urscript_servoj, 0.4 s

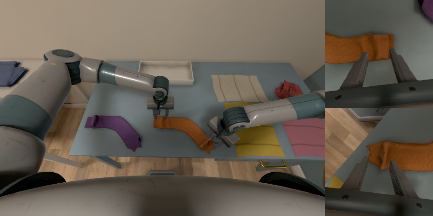R joints 73 55 -118 139 -129 72 -31, 337 -259 909, 0 0 -100, 83 56 0, 50. L joints 76 16 -107 106 70 -74 94, 482 8 910, 0 0 -100, 1 100 0, 50. Torso joints 870. Base. Head 0 58. Camera 125 -2 1580, 53 0 -85, 0 -100 0
servoj([1.2756, 0.9575, -2.0551, 2.4235, -2.2580, 1.2587, -0.5479]) # right
rq_move(155) # right
servoj([1.3262, 0.2874, -1.8757, 1.8568, 1.2275, -1.2905, 1.6472]) # left
rq_move(155) # left
set_torso([0.870])
set_base([0.000, 0.000, 0.0000])
set_head([0.0004, 1.0114])

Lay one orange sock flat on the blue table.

servoj([1.2624, 0.9567, -2.0583, 2.4209, -2.2814, 1.2554, -0.5415]) # right
servoj([1.3268, 0.3008, -1.8806, 1.8739, 1.2235, -1.2896, 1.6427]) # left
set_torso([0.874])
set_head([0.0023, 1.0109])
